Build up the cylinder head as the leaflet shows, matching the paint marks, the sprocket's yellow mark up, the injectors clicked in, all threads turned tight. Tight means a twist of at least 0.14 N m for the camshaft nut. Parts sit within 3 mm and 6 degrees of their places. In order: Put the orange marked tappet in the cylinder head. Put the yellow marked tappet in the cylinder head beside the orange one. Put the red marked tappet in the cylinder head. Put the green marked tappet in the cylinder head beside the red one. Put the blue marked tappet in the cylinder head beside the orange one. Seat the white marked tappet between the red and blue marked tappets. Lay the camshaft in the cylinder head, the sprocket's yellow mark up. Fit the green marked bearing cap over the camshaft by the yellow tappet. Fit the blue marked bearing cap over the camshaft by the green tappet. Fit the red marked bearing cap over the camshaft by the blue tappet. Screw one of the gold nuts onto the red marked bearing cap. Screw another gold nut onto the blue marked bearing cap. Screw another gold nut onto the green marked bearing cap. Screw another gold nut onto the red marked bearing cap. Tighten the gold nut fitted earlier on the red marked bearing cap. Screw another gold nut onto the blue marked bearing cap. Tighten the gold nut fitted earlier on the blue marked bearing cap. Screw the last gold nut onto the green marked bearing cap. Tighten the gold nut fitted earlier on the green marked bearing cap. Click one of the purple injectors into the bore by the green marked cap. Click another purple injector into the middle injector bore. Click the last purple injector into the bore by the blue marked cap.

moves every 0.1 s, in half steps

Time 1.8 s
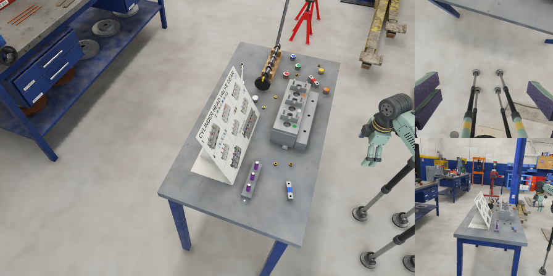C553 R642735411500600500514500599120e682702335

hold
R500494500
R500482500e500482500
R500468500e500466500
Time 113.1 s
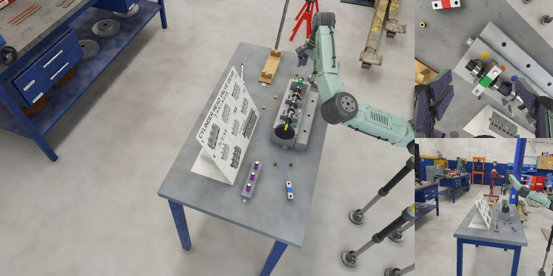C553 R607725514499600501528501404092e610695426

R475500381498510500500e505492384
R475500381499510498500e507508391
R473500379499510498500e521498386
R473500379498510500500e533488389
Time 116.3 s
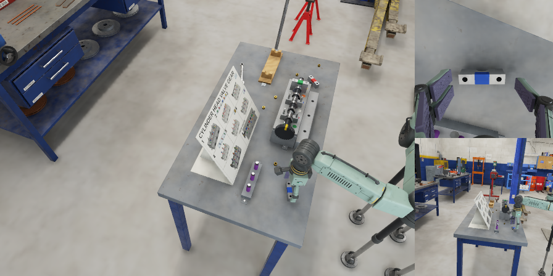C553 R575765389500600500495500400092e653712342

R497540505500498500474
R500526502
R500510500
hold
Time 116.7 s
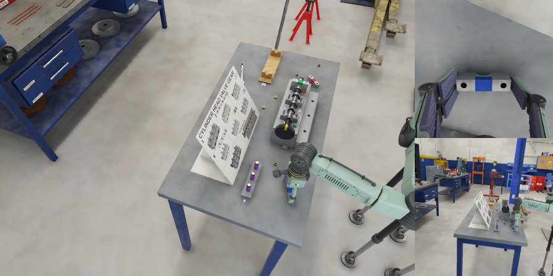C553 R575770389500600500496500400076e652715342

hold
hold
hold
hold
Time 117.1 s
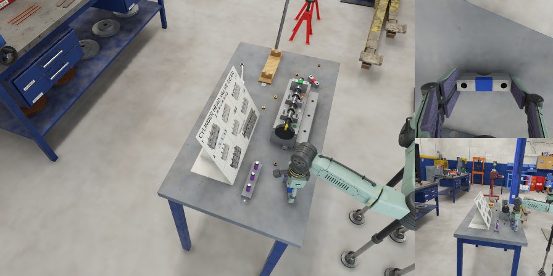C553 R575770389500600500496500400075e652715342

R500490500
R500476500
R500464500
R499456504
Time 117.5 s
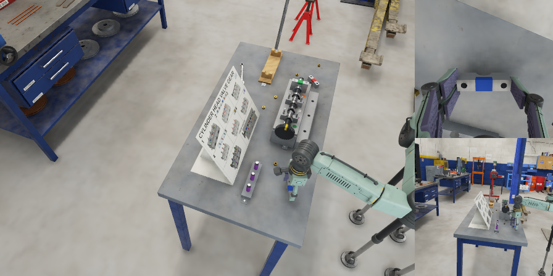C553 R575766389500600500496500400075e652713342

R502440517500492500500e496466509
R504426536500482500500e488454518
R507414559500474500500e481442526
R509410574500466500500e475438535
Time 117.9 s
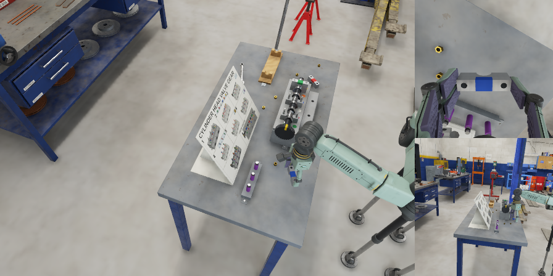C553 R576748398500600500511500401075e650704346

R511408583500462500500e474436541
R510414587500460500500e472438547
R511422593500458500500e469440554
R511428601502454500500e458462556
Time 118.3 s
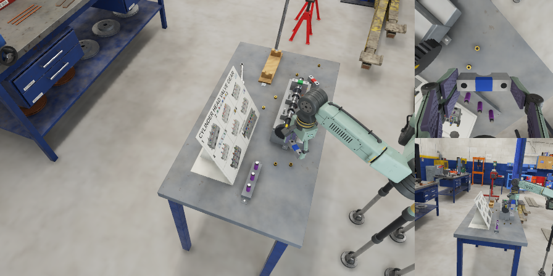C553 R579730417500600499540499408075e644691356

R513442608502450500500e453472559
R514458616502446500500
R513476618500446500500e451482569
R514488623500444500500e448490574
